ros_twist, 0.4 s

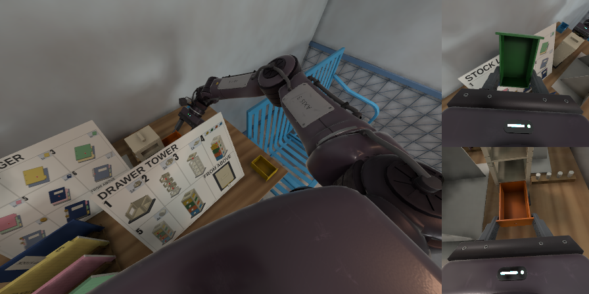R 592 -83 77, -21 74 -63, 96 27 -1, 67. L 481 444 328, 67 -42 -61, -52 -85 0, 57. Base. Camera 118 -31 651, 49 -27 -83, -47 -88 0

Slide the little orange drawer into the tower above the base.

right_twist: {linear: {x: -0.013, y: 0.037, z: 0.000}, angular: {x: 0.00, y: 0.00, z: 0.00}}
right_gripper: {position: 0.057}
left_twist: {linear: {x: 0.000, y: 0.000, z: 0.000}, angular: {x: 0.00, y: 0.00, z: 0.00}}
left_gripper: {position: 0.048}
cmd_vel: {linear: {x: 0.000, y: 0.000}, angular: {z: 0.000}}
